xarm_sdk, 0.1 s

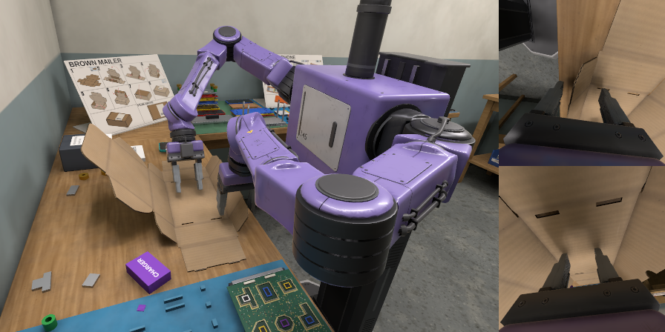R 417 -132 27, -2 50 -87, -100 -4 0, 47. L 321 -2 39, 1 -22 -98, 100 4 1, 67. Base. Camera 503 572 455, -31 -84 -45, -95 31 6
right.set_servo_cartesian([416.9, -132.2, 27.4, -179.9, 29.7, -87.6])
right.set_gripper_position(430)
left.set_servo_cartesian([320.5, -1.8, 39.1, 179.7, 12.6, 92.3])
left.set_gripper_position(610)
base.move(0.0, 0.0, 0.0)

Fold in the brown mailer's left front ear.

right.set_servo_cartesian([410.4, -134.5, 17.5, -179.9, 28.1, -87.5])
right.set_gripper_position(773)
left.set_servo_cartesian([320.4, 32.6, 36.7, 179.9, 18.0, 92.3])
base.move(-0.1, 0.0, 0.0)
